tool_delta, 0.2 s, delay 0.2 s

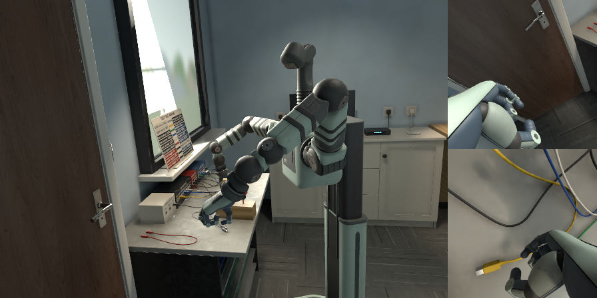R -37 696 1669, 34 68 -65, -13 72 69, 11, tips 14 23 91, 14 56 92, 6 36 62, -8 34 55. L -56 433 829, 0 99 17, 100 0 -1, 13, tips 14 -21 91, 14 -58 92, 6 -37 62, -8 -34 56. Base. Camera 739, -2 25 97, 100 8 0

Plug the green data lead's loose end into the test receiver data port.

R496498496467521463499t500501499i500498500m500500500r500500500 L500500500500500500501t500500500i500500500m500501499r499500501 B500500500
